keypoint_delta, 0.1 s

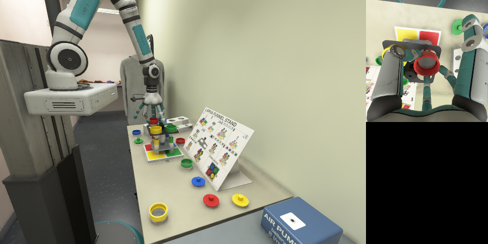R -159 287 882, 0 100 0, 48 0 88, 55, tips 0 -35 146, 97 -32 140, 21 29 147, -21 29 147, -101 -33 139. Base. Camera 473, 1 32 95, 100 -2 0

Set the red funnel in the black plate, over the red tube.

R500505501507500513492500486t500504499i500500500m498497498r503497499l496499497 B500500500
